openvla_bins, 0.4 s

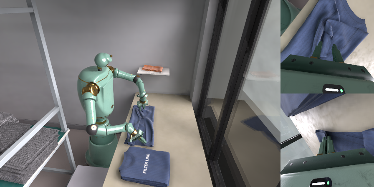R 39 423 1445, 70 67 24, -69 54 48, 3. L 18 166 1811, -6 68 73, 93 -23 29, 33. Base. Camera 1877, 1 -88 -47

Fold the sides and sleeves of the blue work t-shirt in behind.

128 128 128 128 128 128 13 137 139 131 110 121 127 69 128 128 128
